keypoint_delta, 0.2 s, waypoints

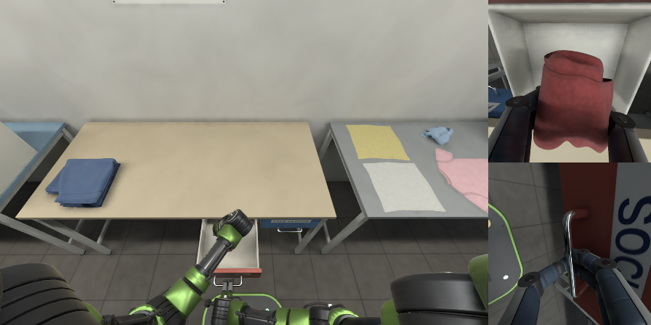R -68 1036 126, 0 72 70, -1 -70 72, 0, tips 0 -2 143, 12 1 145, -12 2 145. L -73 908 298, 6 99 11, -100 6 7, 23, tips 0 20 146, 12 -20 147, -12 -19 147. Base. Head 0 52. Camera 1697, 0 78 62, 100 0 0

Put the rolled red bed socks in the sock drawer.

R500498499500504497500497504t500521486i500483490m500484491 L501527502502501497493502498t500499499i500501500m500500499 B500500500 E501500
